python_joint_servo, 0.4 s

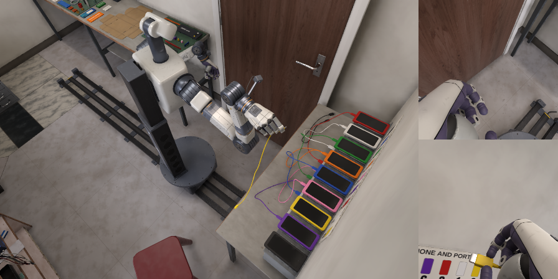R joints 26 64 67 125 -5 -112 15, 147 -705 1297, 29 -65 -70, -21 -76 61, 5, tips 18 33 106, 18 60 108, 7 45 65, -10 42 57, -22 41 52. L joints 15 27 -27 126 52 -96 54, 365 63 841, -51 -44 -74, -86 21 47, 14, tips 17 -26 106, 17 -67 108, 7 -43 74, -10 -40 66, -21 -39 60. Torso joints 663. Base. Camera -317 -1032 2104, 26 48 -84, 79 -60 -10
right.servo_j([0.448, 1.123, 1.175, 2.178, -0.086, -1.963, 0.266])
right.gripper.move(0.005)
right.move_thumb(0.018, 0.033, 0.106)
right.move_index(0.018, 0.060, 0.108)
right.move_middle(0.007, 0.045, 0.065)
right.move_ring(-0.010, 0.042, 0.057)
right.move_little(-0.022, 0.041, 0.052)
left.servo_j([0.257, 0.472, -0.471, 2.203, 0.907, -1.683, 0.948])
left.gripper.move(0.014)
left.move_thumb(0.017, -0.026, 0.106)
left.move_index(0.017, -0.067, 0.108)
left.move_middle(0.007, -0.043, 0.074)
left.move_ring(-0.010, -0.040, 0.066)
left.move_little(-0.021, -0.039, 0.060)
torso.move(0.663)
base.move(0.000, 0.000, 0.000)

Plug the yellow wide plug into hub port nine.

right.servo_j([0.481, 1.235, 1.157, 2.100, -0.048, -1.958, 0.257])
right.gripper.move(0.000)
right.move_thumb(0.018, 0.035, 0.105)
right.move_index(0.019, 0.055, 0.106)
right.move_ring(-0.011, 0.042, 0.057)
right.move_little(-0.021, 0.041, 0.052)
left.servo_j([0.259, 0.471, -0.472, 2.202, 0.906, -1.684, 0.949])
left.gripper.move(0.015)
left.move_thumb(0.017, -0.026, 0.107)
left.move_middle(0.007, -0.043, 0.075)
left.move_little(-0.021, -0.039, 0.059)
